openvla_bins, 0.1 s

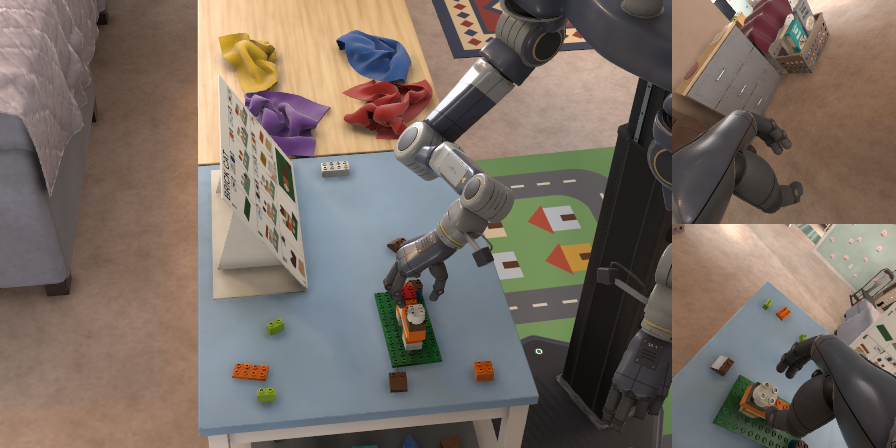R 146 131 1695, 1 75 66, -99 9 -8, 44, tips 14 17 124, 24 76 125, 7 76 125, -10 40 66, -21 39 59. L 438 281 1445, 1 74 67, 53 -57 63, 43, tips 15 -18 124, 23 -75 125, 7 -76 125, -10 -41 66, -21 -39 60. Base. Camera 2138, -1 -75 -66

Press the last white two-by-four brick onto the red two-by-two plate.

126 121 133 128 123 124 115 128 128 128 128 128 128 128 128 128 128 128 128 128 128 128 125 125 131 128 137 136 115 128 128 128 128 128 128 128 128 128 128 128 128 128 128 128 128 128 128
